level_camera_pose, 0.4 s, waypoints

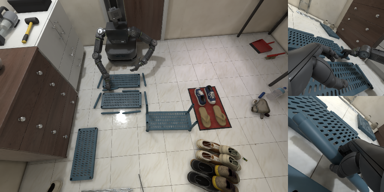R -495 1518 952, 10 99 -7, 2 -7 -100, 0, tips 13 33 102, 19 47 103, 5 43 103, -8 37 47, -18 35 42. L -211 1359 1188, -95 31 9, 10 1 100, 56, tips 12 -5 105, 20 -73 106, 6 -73 105, -9 -34 56, -18 -33 50. Base. Camera 1559, -3 87 49, 100 3 0
R376880488510599493502493400000t500500500i500500500m500500500r500500500l500500500 L447840547405531509510501600056t500500500i500500500m500500500r500500500l500500500 B500500500

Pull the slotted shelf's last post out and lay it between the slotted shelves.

R377886488500600493502493400000t503519492i498488495m499494496r500500501 L453820564400501508508500600055m500501501
